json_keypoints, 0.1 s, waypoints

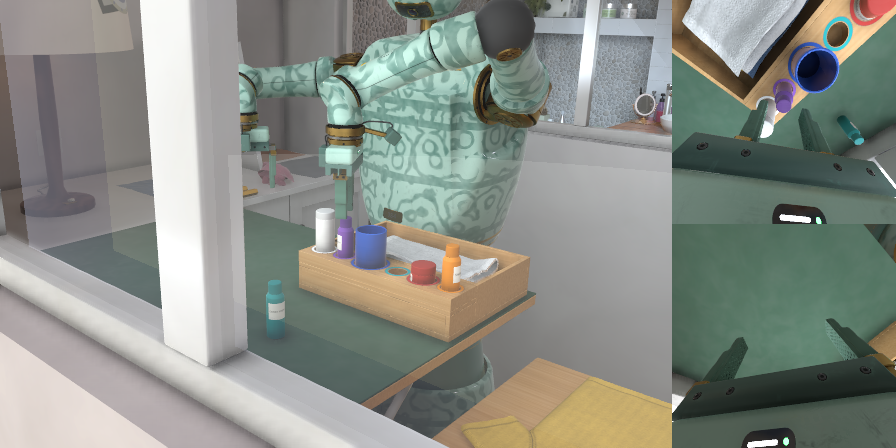R 404 -209 150, 0 0 -100, -82 57 0, 110. L 408 134 170, -1 -1 -100, 79 62 -1, 44. Base. Camera 1199 1058 517, -61 -73 -30, -77 64 1
{"right": {"points": [404.1, -208.9, 270.1, 457.3, -245.3, 149.9, 350.3, -171.8, 150.3]}, "left": {"points": [408.4, 134.5, 290.1, 432.8, 153.6, 169.8, 382.3, 114.0, 170.4]}, "base": [0.0, 0.0, 0.000]}

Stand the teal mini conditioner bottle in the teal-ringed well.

{"right": {"points": [403.5, -208.4, 269.5, 456.7, -244.8, 149.3, 349.8, -171.4, 149.7]}, "left": {"points": [429.2, 143.6, 300.1, 453.5, 162.2, 179.7, 402.5, 123.3, 180.5]}, "base": [-0.3, 0.0, 0.000]}
